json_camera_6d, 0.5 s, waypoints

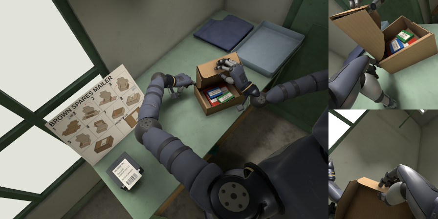R 243 -181 891, -65 -38 66, -24 -72 -65, 15, tips 13 32 124, 21 56 125, 0 70 128, -16 72 126, -29 64 111. L 127 -100 1048, 29 41 86, -83 55 2, 68, tips 15 13 123, 16 -97 126, 6 -44 74, -10 -40 66, -22 -39 59. Camera 1712, -14 -50 -86
{"right": {"position": [0.243, -0.181, 0.891], "rotation": [-0.719, 0.580, -0.382, -0.236, -0.721, -0.651], "gripper": 0.015, "thumb": [0.013, 0.032, 0.124], "index": [0.021, 0.056, 0.125], "middle": [0.000, 0.070, 0.128], "ring": [-0.016, 0.072, 0.126], "little": [-0.029, 0.064, 0.111]}, "left": {"position": [0.127, -0.100, 1.048], "rotation": [0.466, 0.729, -0.502, -0.835, 0.550, 0.024], "gripper": 0.068, "thumb": [0.015, 0.013, 0.123], "index": [0.016, -0.097, 0.126], "middle": [0.006, -0.044, 0.074], "ring": [-0.010, -0.040, 0.066], "little": [-0.022, -0.039, 0.059]}}

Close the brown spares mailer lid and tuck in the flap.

{"right": {"position": [0.244, -0.182, 0.886], "rotation": [-0.745, 0.517, -0.422, -0.266, -0.810, -0.523], "gripper": 0.057, "thumb": [0.015, 0.012, 0.124], "index": [0.021, 0.081, 0.126], "middle": [0.005, 0.085, 0.122], "ring": [-0.011, 0.086, 0.119], "little": [-0.027, 0.085, 0.109]}, "left": {"position": [0.127, -0.101, 1.051], "rotation": [0.461, 0.731, -0.503, -0.838, 0.546, 0.026], "gripper": 0.067, "thumb": [0.015, 0.012, 0.123], "index": [0.017, -0.096, 0.126], "middle": [0.006, -0.044, 0.074], "ring": [-0.010, -0.041, 0.067], "little": [-0.022, -0.039, 0.059]}}
